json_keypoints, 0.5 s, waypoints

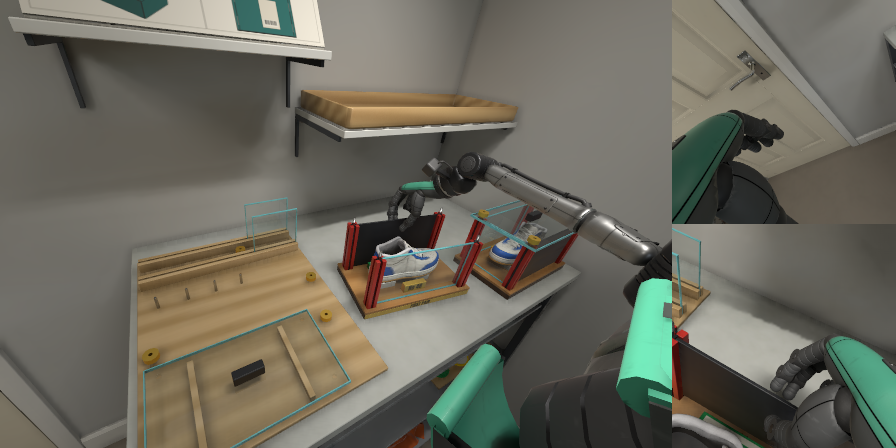R 452 -598 142, 11 24 -97, 96 -27 4, 22, tips 15 28 124, 24 65 125, 6 65 126, -10 40 65, -21 39 59. L 445 286 371, 0 1 -100, -100 0 0, 96, tips 15 12 123, 21 -106 124, 4 -106 125, -13 -107 122, -28 -104 102. Base. Head -42 26. Camera 129 -61 489, 61 -60 -52, -66 -75 9
{"right": {"points": [439.1, -626.8, 257.9, 431.9, -592.7, 141.2, 472.1, -604.2, 142.9], "thumb": [14.8, 28.4, 124.1], "index": [24.2, 65.3, 125.4], "middle": [6.5, 65.3, 125.6], "ring": [-9.8, 40.1, 65.2], "little": [-21.0, 38.6, 58.8]}, "left": {"points": [444.7, 284.9, 490.5, 386.6, 285.4, 370.6, 502.6, 285.6, 370.5], "thumb": [15.1, 12.0, 123.1], "index": [21.1, -105.7, 124.2], "middle": [4.0, -106.2, 125.3], "ring": [-12.5, -106.9, 121.5], "little": [-28.1, -104.4, 102.2]}, "base": [0.0, 0.0, 0.000], "head": [-0.728, 0.451]}

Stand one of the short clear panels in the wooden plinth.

{"right": {"points": [454.6, -598.2, 308.5, 447.2, -564.0, 191.8, 487.7, -575.5, 193.5], "thumb": [14.8, 28.2, 124.1], "index": [24.2, 65.4, 125.4], "middle": [6.5, 65.4, 125.6], "ring": [-9.9, 40.1, 66.0], "little": [-20.8, 38.7, 59.1]}, "left": {"points": [444.7, 284.8, 490.6, 386.6, 285.4, 370.6, 502.6, 285.6, 370.5]}, "base": [-0.1, -0.1, 0.000]}
